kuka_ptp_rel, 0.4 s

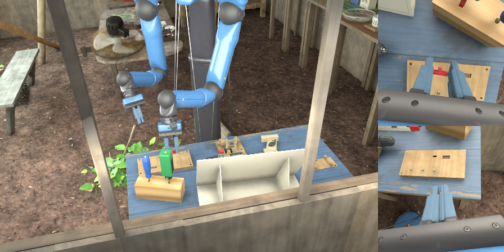R joints 5 -12 128 36 -85 135, 449 -119 975, 48 54 -69, 73 -68 -3, 4. L joints -19 19 96 -13 -102 -138, 575 96 946, 28 13 -95, 46 -89 1, 29. Torso joints 722. Base. Camera 1604 648 1854, -75 -34 -56, -37 93 -7

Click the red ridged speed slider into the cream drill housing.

R: PTP_REL {A1 -11.31, A2 4.37, A3 -10.63, A4 6.71, A5 1.86, A6 -9.83}
R: GRIP(0.0)
L: PTP_REL {A1 10.73, A2 -9.49, A3 15.21, A4 3.02, A5 0.01, A6 -11.80}
L: GRIP(0.1)
